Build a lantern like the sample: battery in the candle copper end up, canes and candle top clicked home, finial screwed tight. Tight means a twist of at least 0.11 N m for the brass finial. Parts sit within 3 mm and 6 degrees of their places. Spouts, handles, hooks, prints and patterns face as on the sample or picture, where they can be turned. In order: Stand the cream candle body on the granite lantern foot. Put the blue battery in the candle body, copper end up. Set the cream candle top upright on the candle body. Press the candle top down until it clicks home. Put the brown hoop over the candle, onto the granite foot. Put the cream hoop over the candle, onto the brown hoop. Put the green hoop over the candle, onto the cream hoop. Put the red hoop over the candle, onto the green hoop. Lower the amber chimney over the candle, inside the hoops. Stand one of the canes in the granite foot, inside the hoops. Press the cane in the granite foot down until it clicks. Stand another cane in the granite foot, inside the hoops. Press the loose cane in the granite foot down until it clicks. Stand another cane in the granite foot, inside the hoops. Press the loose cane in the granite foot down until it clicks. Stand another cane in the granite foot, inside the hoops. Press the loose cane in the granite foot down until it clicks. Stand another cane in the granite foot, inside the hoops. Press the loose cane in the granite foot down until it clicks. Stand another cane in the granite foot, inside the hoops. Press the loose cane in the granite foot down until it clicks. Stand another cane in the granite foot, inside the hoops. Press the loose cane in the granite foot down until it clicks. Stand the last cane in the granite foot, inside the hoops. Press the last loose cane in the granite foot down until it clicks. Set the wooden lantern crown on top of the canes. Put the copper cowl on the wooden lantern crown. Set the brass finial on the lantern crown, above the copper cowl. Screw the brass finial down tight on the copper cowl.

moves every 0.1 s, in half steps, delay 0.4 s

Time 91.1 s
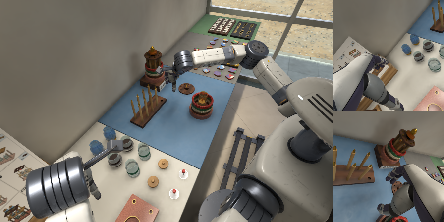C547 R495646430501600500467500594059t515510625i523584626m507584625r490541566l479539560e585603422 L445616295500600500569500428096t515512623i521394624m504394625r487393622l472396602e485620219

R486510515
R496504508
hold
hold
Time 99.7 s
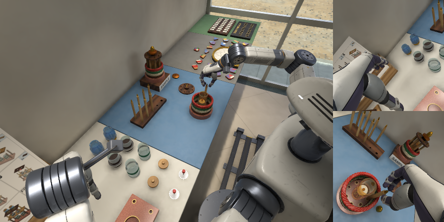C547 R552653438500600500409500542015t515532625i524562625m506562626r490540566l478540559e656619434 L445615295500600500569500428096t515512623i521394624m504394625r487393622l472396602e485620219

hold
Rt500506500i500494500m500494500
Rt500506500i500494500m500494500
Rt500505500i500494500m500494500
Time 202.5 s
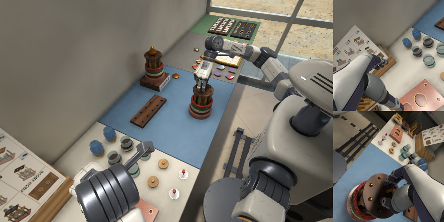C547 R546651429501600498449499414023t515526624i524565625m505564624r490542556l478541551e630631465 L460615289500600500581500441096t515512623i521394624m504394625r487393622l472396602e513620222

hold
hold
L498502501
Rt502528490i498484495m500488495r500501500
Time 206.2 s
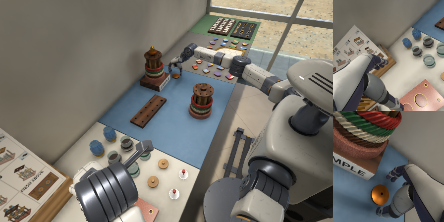C547 R511688518500600500416500555074t515502624i523591626m506591625r490540566l479539560e598638458 L460616289500600500581500441096t515512623i521394624m504394625r487393622l472396602e513620222

R499524498t500506500i500496500m500495500
R500524500t500505500i500496500m500495500
R500522500t500505500m500495500
R500514500t500505500i500496500m500495500
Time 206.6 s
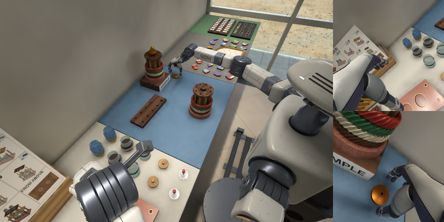C547 R511689518500600500416500555069t515505624i523589626m506589625r490540566l479539560e598639458 L460616289500600500581500441096t515512623i521394624m504394625r487393622l472396602e513620222

R500506500t500504500i500496500m500495500
Rt500504500i500496500m500495500
Rt500504500i500496500m500495500
Rt500499500i500495500m500499500
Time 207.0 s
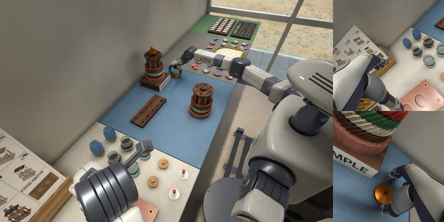C547 R511694518500600500416500555057t515511624i523585626m506582625r490540566l479539560e597641457 L460616289500600500581500441096t515512623i521394624m504394625r487393622l472396602e513620222

Ri500495500
Ri500495500m500501500
Rt500505500i500499500m500498500
Rt501511499i500498499m500495499r500500498l500500498
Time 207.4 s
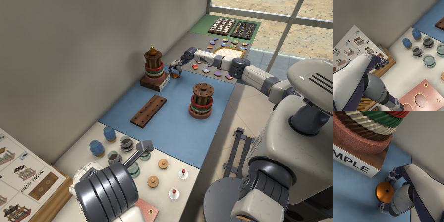C547 R511694518500600500416500555050t515514624i523579626m506578626r490540566l479539560e597641457 L460616289500600500581500441096t515512623i521394624m504394625r487393622l472396602e513620222

Rt501517498i500495499m500492498r500500497l501500497
Ri499493499
Rt501515498i499492499m500492498r500500497l501501497
R500494500r500500497
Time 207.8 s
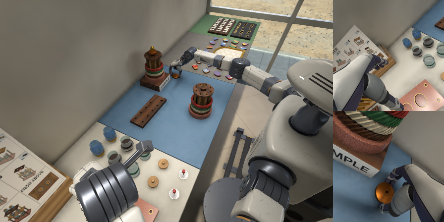C547 R511694518500600500416500555049t515513624i524577626m506578625r490540566l479539560e597641457 L460616289500600500581500441096t515512623i521394624m504394625r487393622l472396602e513620222

R500482497l500500498
R505460487r500500497l500500498e529474513
R511438467
R522426448500498500500r500501497l500501498
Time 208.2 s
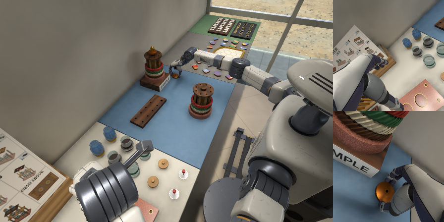C547 R511694518500600500416500555047t515515624i524577625m506577625r490540562l479540556e597641457 L460616289500600500581500441096t515512623i521394624m504394625r487393622l472396602e513620222

R528424433500496500500
R531426423500496500500
R531432419499496498500r500501499l500501498
R533434415497496500500
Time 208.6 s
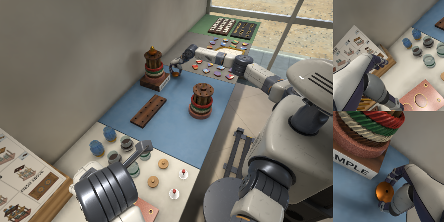C547 R513683512500600500416500555047t515515624i524577625m506577625r490540558l479540553e606635461 L460616289500600500581500441096t515512623i521394624m504394625r487393622l472396602e513621222

R534436414497494500500
R535440411t500515498r499501499e550476504
R533442412500494500500e546474502
R534444410
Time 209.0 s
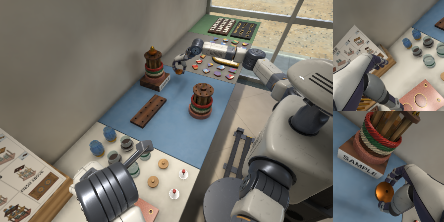C547 R519669497500600501415500552047t515515624i524577625m506577625r490542557l478542551e620630464 L460616289500600500581500441096t515512623i521394624m504394625r487393622l472396602e513621222

R534446410499494498500
R535448408
R535448408497494500500
R536450406
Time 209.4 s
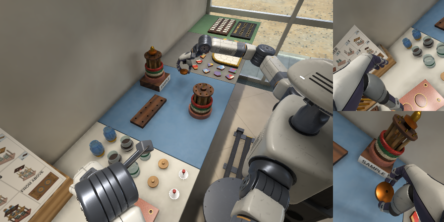C547 R526658479499600501413499550047t515515624i524577625m506577625r490542556l478542551e630625465 L460616289500600500581500441096t515512623i521394624m504394625r487393622l472396602e513621222

R537452404499494498500e515474497
R536454403
R536458403499494498500
R536464406
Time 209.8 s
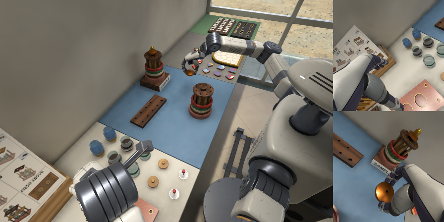C547 R533649463499600500412499547047t515515624i524577625m506577625r490542556l478542551e635622465 L460616289500600500581500441096t515512623i521394624m504394625r487393622l472396602e513621222

R534472410500494500500
R529486423
R520502449
R509510474497498500500
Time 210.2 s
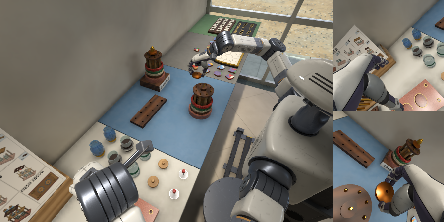C547 R540640444500600500410499544047t515515624i524577625m506577625r490542556l478542551e636617464 L460616289500600500581500441096t515512623i521394624m504394625r487393622l472396602e513620222

hold
R502502499
hold
hold
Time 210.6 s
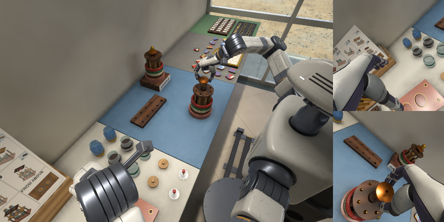C547 R545639430499600501409499542047t515515624i524577625m506577625r490542556l478542551e635616464 L460616289500600500581500441096t515512623i521394624m504394625r487393622l472396602e513620222

hold
R500504500
R502510499497500500500
R502512499
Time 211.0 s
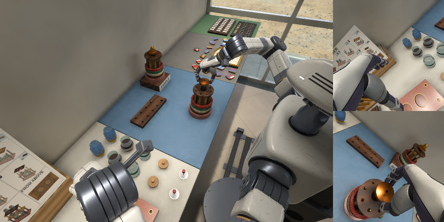C547 R546639430499600500409499542047t515515624i524577625m506577625r490542556l478542551e635616464 L460616289500600500581500441096t515512623i521394624m504394625r487393622l472396602e513620222

R502512499t502515498r500501500
R500512500
R500512500
R500512500
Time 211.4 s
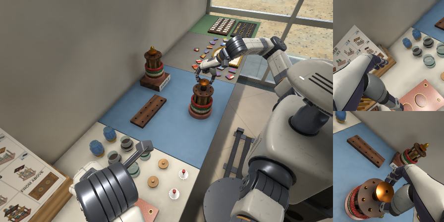C547 R546641430500600499409500542047t515515624i524577625m506577625r490542556l478542551e636617464 L460616289500600500581500441096t515512623i521394624m504394625r487393622l472396602e513620222

R500512500
R500512500
R500512500
R500512500
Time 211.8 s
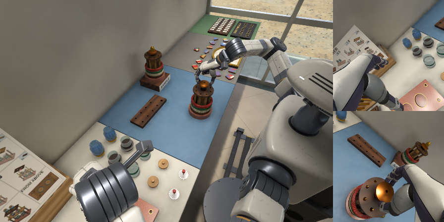C547 R546643430500600499409500542047t516515624i524577625m506576625r490543556l478542551e636618464 L460616289500600500581500441096t515512623i521394624m504394625r487393622l472396602e513620222

R500512500
R500512500
R500514500
R500512500
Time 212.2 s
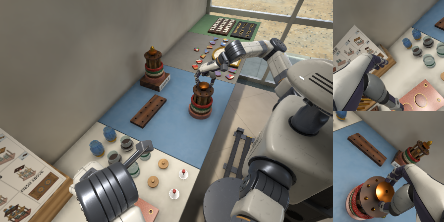C547 R546645430500600499409500542047t516515624i524577625m506576625r490543556l478542551e637619464 L460616289500600500581500441096t515512623i521394624m504394625r487393622l472396602e513620222

hold
R500500500
hold
hold
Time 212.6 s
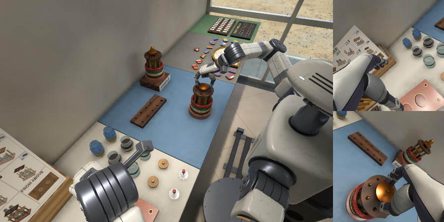C547 R546647430499600499409500542047t516515624i524577625m506576625r490543556l478542551e637620464 L460616289500600500581500441096t515512623i521394624m504394625r487393622l472396602e513620222

Rt500515498m500493499
R500500500
hold
Rt500509499i500496499m500496499
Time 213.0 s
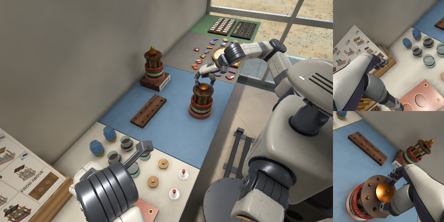C547 R546647430500600499409500542047t516515624i524577625m506576625r490543556l478542551e637620464 L460616289500600500581500441096t515512623i521394624m504394625r487393622l472396602e513621222

R500498500t500501500i500499500m500499500
R500490500t500498500i500502500m500502500
R500478500t500496500i500504500m500504500
R499468508501496502500t500492500i500509500m500509500r500499502l500499501
R495464523501490502500t500494500i500507500r500498503l500498504
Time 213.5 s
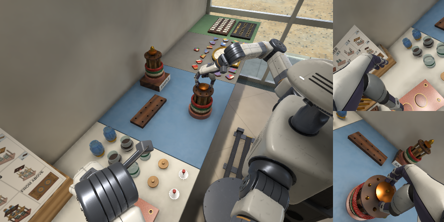C547 R546647430500600499409500542048t515515624i524578625m506577625r490543556l478542551e637620464 L460616289500600500581500441096t515512623i521394624m504394625r487393622l472396602e513620222

R494472543500480500500r500499503l500499503
R498488563500472500500r500499506l501499505
R507510569502466499500r500499505
R517528569502462499500r500499505
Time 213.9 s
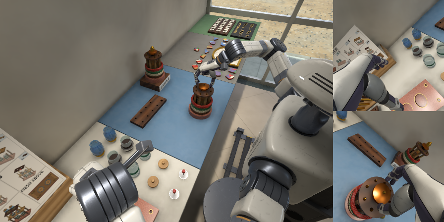C547 R545642432499600499408499539062t515508624i524585625m506585625r490542558l478541552e637619464 L460616289500600500581500441096t515512623i521394624m504394625r487393622l472396602e513620222

R527542559500462500500r500500502l500500502
R540556553500462500500r500500502
R550570543501464502500l500500502
R553582533503468500500
